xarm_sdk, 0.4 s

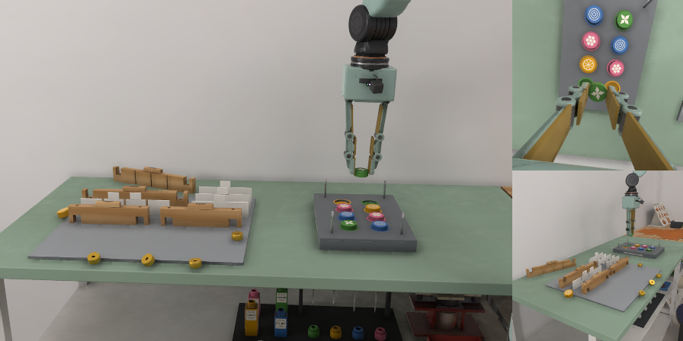R 602 -248 138, 1 2 -100, 80 60 2, 34. Base. Camera -81 958 530, 62 -73 -29, -76 -65 0
arm.set_servo_cartesian([602.0, -248.3, 137.9, 178.8, -0.8, 127.2])
arm.set_gripper_position(165)
base.move(0.0, 0.0, 0.0)

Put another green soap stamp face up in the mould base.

arm.set_servo_cartesian([587.5, -273.7, 96.5, 180.3, -0.2, 127.3])
arm.set_gripper_position(115)
